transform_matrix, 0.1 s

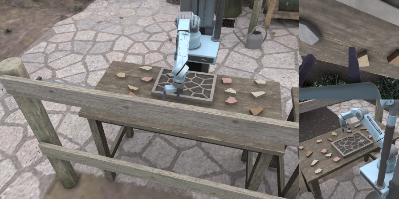R 722 47 83, 13 -6 -99, -52 85 -12, 72. Base. Camera 1859 309 1184, -68 -26 -69, -30 95 -6
matrix: -0.846 -0.518 0.127 0.722 -0.527 0.847 -0.060 0.047 -0.076 -0.118 -0.990 0.083; gripper: 0.072
base: 0.000 0.000 0.000

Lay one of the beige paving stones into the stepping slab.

matrix: -0.572 -0.806 0.154 0.738 -0.820 0.568 -0.075 0.058 -0.027 -0.170 -0.985 0.083
